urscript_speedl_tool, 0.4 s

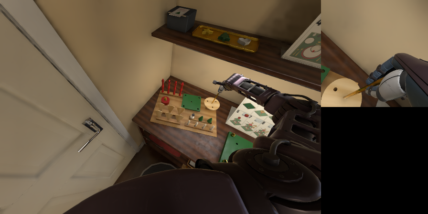R 395 554 481, 0 100 0, 49 0 87, 0, tips 12 33 105, 20 47 106, 5 43 105, -8 34 52, -18 33 47. Base. Camera 779, 0 84 54, 100 0 0

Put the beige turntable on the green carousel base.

speedl(in_tool([0.001, -0.039, -0.001, 0.00, 0.00, 0.00]), a=5)
rq_move(255)
set_thumb([0.000, 0.000, 0.000])
set_index([0.000, 0.000, 0.000])
set_middle([0.000, 0.000, 0.000])
set_ring([0.000, 0.000, 0.000])
set_little([0.000, 0.000, 0.000])
set_base([0.000, 0.000, 0.000])
